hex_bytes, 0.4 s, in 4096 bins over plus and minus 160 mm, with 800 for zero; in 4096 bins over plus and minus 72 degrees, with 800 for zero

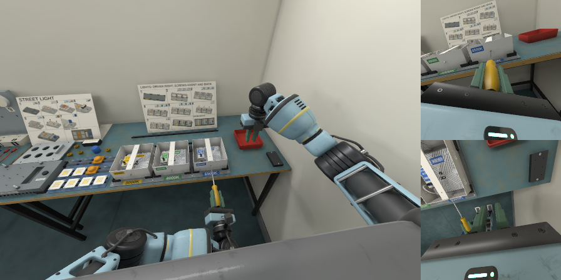R 182 420 476, -1 100 0, 99 1 14, 20. L 24 592 303, -13 0 99, 88 45 12, 25. Base. Head -8 42. Camera 638, 0 67 74, 100 0 0

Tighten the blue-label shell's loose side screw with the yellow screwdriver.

800800800800800800D217FB8068018087F929FFEE800800800800800
